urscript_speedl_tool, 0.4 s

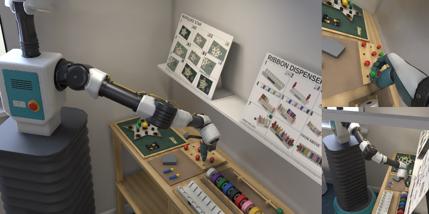R 222 1090 1455, 1 100 0, 9 0 100, 16, tips 15 31 124, 24 62 125, 6 63 125, -10 42 58, -21 41 53. Base. Camera 1160, 1 49 87, 100 -1 0

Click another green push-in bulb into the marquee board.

speedl(in_tool([0.106, 0.110, -0.044, 0.00, 0.00, 0.00]), a=5)
rq_move(251)
set_thumb([0.000, 0.007, -0.002])
set_index([0.000, -0.005, 0.000])
set_middle([0.000, 0.000, 0.000])
set_ring([0.000, 0.000, 0.000])
set_little([-0.001, 0.000, -0.003])
set_base([0.000, 0.000, 0.000])
